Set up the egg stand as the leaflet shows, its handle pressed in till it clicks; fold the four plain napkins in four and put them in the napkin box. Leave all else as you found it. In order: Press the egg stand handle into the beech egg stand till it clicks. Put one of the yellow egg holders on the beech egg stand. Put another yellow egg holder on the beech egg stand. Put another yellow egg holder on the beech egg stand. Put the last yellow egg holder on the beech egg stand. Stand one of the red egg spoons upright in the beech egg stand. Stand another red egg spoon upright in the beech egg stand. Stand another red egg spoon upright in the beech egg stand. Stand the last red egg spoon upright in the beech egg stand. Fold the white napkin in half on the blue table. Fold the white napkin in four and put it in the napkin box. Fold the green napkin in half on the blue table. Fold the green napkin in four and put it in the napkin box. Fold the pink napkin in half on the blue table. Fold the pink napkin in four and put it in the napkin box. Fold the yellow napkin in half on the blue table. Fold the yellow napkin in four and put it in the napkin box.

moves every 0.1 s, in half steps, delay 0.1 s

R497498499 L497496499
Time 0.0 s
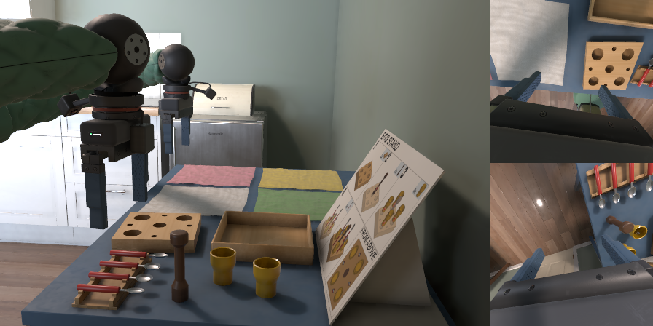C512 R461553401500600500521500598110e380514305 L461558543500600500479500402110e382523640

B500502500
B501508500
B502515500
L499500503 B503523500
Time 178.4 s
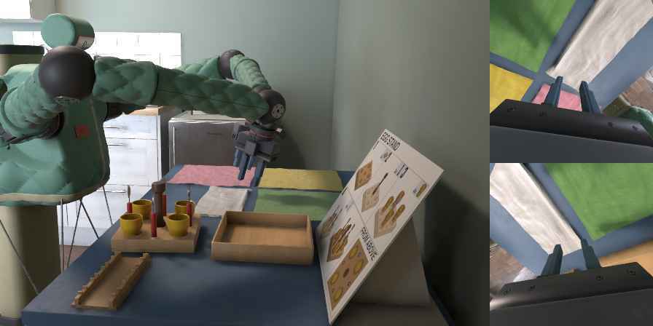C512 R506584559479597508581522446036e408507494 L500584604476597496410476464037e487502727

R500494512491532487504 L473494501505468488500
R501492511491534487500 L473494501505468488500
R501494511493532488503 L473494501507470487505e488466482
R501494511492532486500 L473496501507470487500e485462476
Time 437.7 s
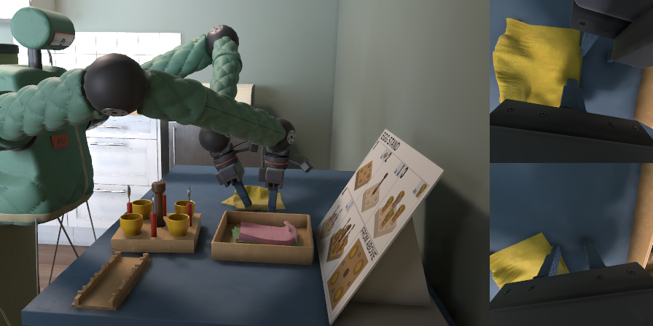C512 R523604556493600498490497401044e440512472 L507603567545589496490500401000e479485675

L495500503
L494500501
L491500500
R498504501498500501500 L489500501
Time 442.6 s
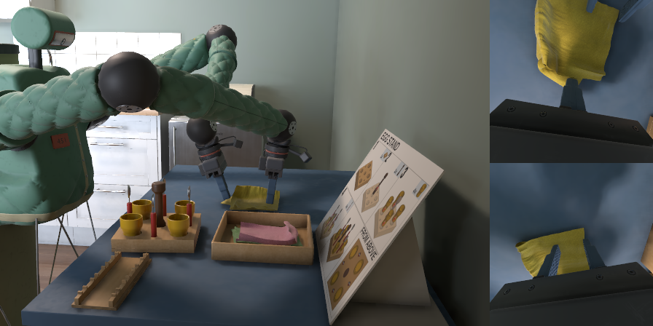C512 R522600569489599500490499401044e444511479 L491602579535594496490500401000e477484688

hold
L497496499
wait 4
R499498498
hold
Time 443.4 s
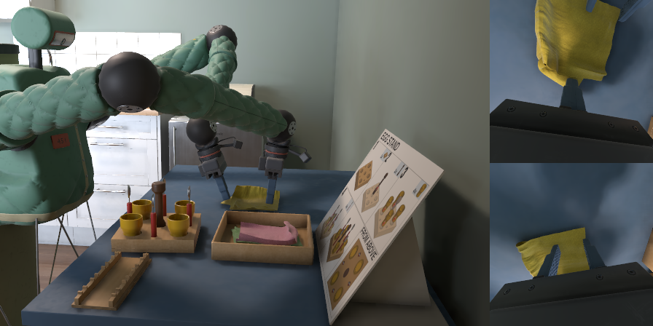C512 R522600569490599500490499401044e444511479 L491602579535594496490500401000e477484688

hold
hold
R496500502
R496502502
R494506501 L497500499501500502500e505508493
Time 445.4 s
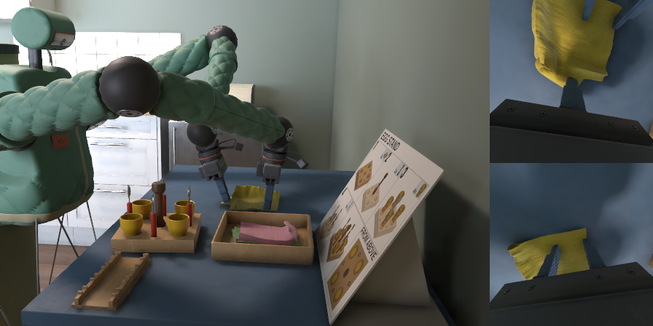C512 R521604569490599501490500401044e444513479 L491604578534594497490500401000e478485687

L500504500
hold
hold
R497506499499500503490
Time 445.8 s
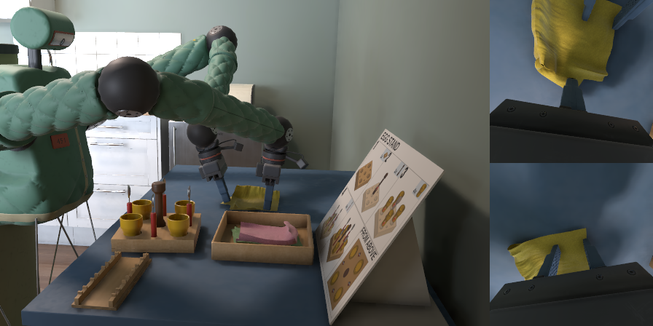C512 R521604569490599501490500401044e444513479 L491604578534594497490500401000e478485687

R497504499499500503490
R497504499500500500490
R497504499500500500503
R497504499498500501497 L498502501
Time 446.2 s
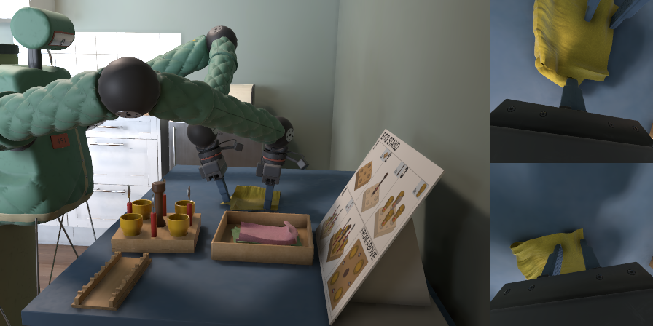C512 R520604569490599502490501401037e444514478 L491604578534594497490500401000e478485687

hold
hold
hold
R497504499500500500492
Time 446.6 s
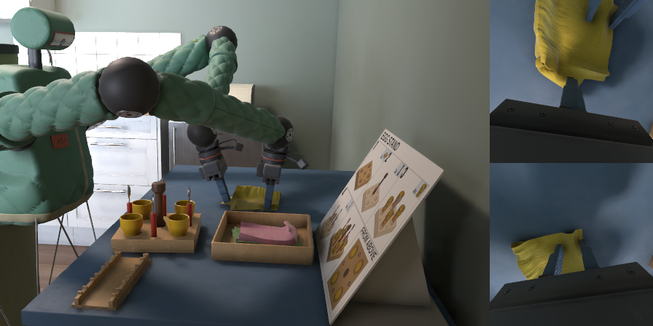C512 R521604569489599501490500401032e444514479 L491604578534594497490500401000e478485687

hold
hold
hold
R497504499498500501494 L500504500
hold
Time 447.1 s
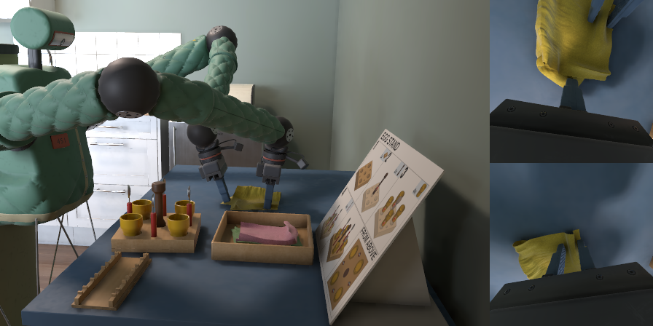C512 R521604569489599501490500401019e444514479 L491604578534594497490500401000e478485687

L499502503
hold
R497506499500500500494
L498504501
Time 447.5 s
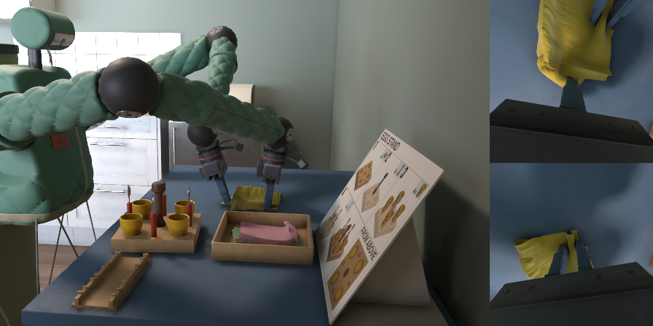C512 R521604569489599501490500400013e444514479 L491604579534594497490500401000e478485687

R497504499
hold
R497504499498500501493
R497504499498500501493
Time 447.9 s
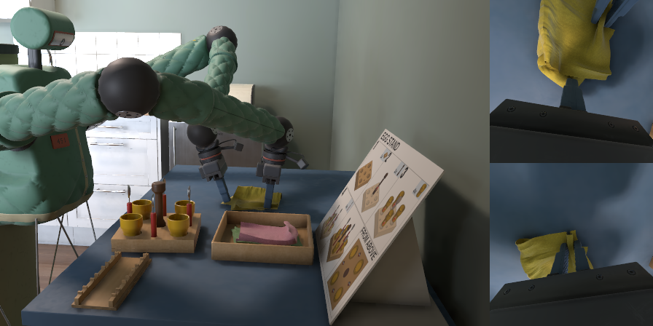C512 R521604569489599501490500400009e444514479 L491604578534594497490500401000e478485687

R496504502500500500495 L498502501
R496504502500500500495
R497504499500500500495
hold
hold
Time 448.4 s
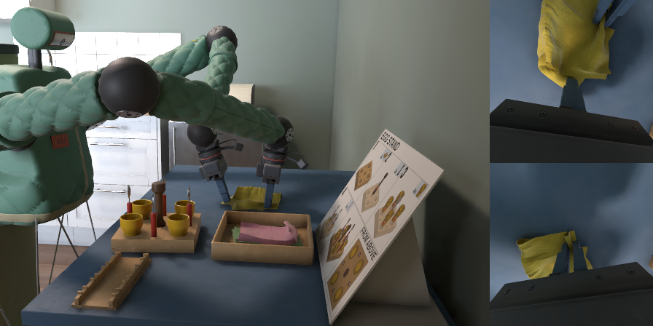C512 R521604569490599501490500400009e444514479 L491604578534594497490500401000e478485687

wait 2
R498500501
R497500499
R499496498 L498504501
R501490497
R503486496
R503482496500498500500 L498502501
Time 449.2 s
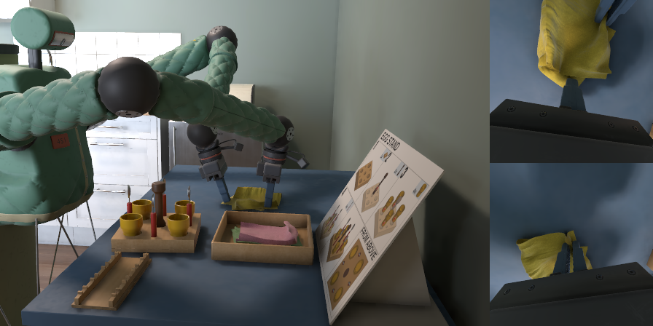C512 R521603568489599501490500400007e444513478 L491604578534594497490500401000e478485687

R504482495500496500500
R506482494500494500500
R506484494 L498504501
R506486494500496500500
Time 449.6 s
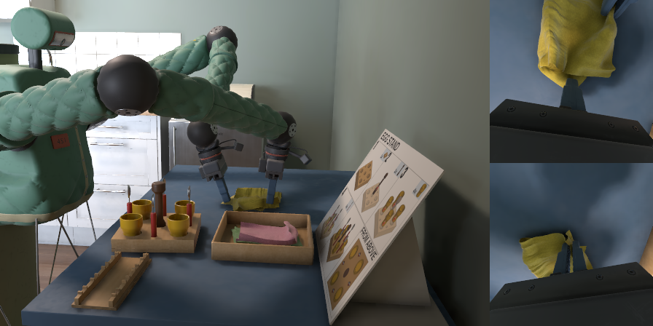C512 R522600567489599501493500400007e444512478 L491604578534594497490500401000e478485687

R503490496
R501494497500498500500
hold
hold
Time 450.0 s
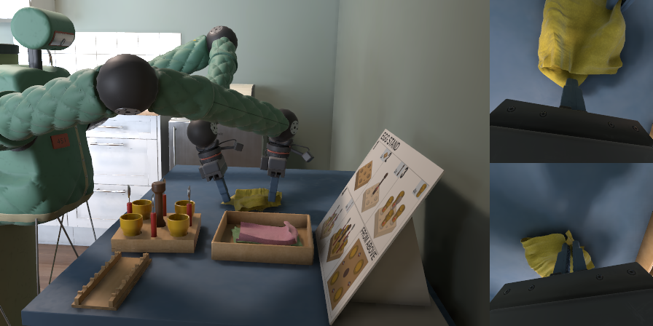C512 R523599566489599501495500400007e443512478 L491604578534594497490500401000e478485687

R498496501
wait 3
R499498498 L498502501
R498498496
R497498490 L500504500
R498498488
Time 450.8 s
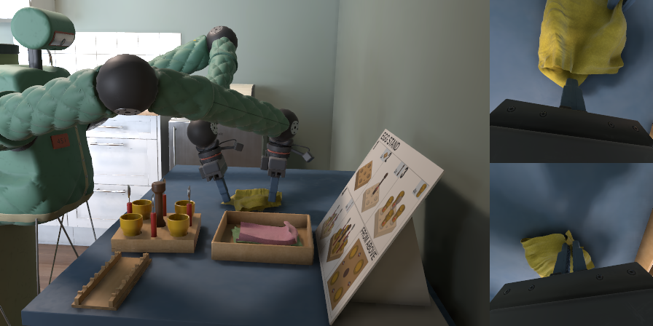C512 R523599565489599501495500400007e443512477 L491604578534594497490500401000e478485687

R500498484502500499500 L498502501
R499500482
R498500480
R498498480 L498504501
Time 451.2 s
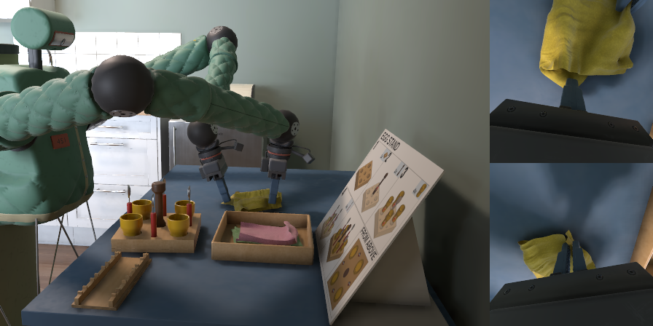C512 R523599561489599501495501400007e441513475 L491604578534594497490500401000e478485687

R499498482
R499498487 L498502501
R500498491
R499498494
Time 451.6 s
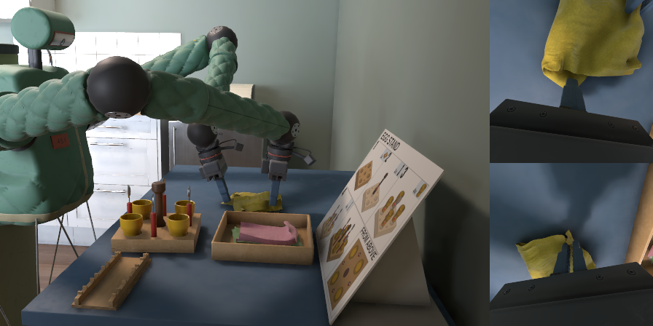C512 R524599558489599501495501400007e440513473 L491604578534594497490500401000e478485687

L498504501
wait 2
L498502501
hold
L498498501
R498496501499498498500 L498492501498500501510
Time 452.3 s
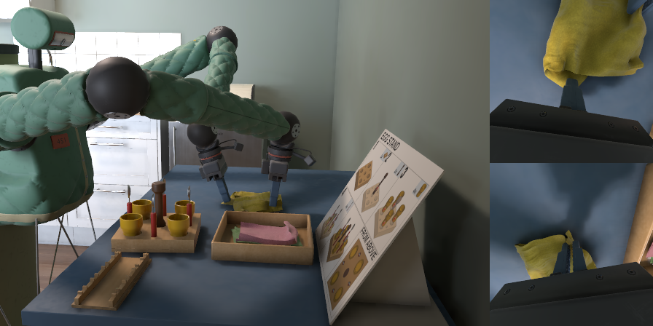C512 R524599558489599501495501400007e440513473 L491604578534594497490500401000e478485687

R498496501500496500500 L497480499498500501508
R498496501500496500500 L496468497500500500513
R498498501500496500500 L498466492501498502500
R498498501500494500500 L502470483500496504512e501496486
